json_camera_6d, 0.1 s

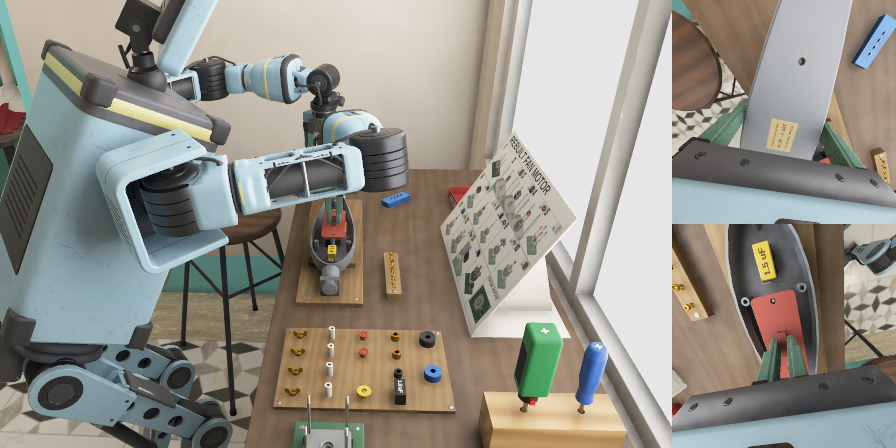R -5 -15 1330, -1 88 48, -100 -2 3, 11. L -30 -178 1506, 0 87 49, 74 33 -59, 100. Base. Camera 716, 0 -87 -49
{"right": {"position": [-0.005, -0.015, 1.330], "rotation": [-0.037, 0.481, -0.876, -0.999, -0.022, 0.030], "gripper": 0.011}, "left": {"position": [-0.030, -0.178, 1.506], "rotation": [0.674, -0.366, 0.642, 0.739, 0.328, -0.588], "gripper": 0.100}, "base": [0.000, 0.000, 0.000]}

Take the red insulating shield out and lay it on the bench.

{"right": {"position": [0.000, -0.028, 1.320], "rotation": [-0.035, 0.482, -0.875, -0.999, -0.021, 0.028], "gripper": 0.007}, "left": {"position": [-0.030, -0.179, 1.506], "rotation": [0.673, -0.366, 0.642, 0.739, 0.328, -0.588], "gripper": 0.090}, "base": [0.000, 0.000, 0.000]}
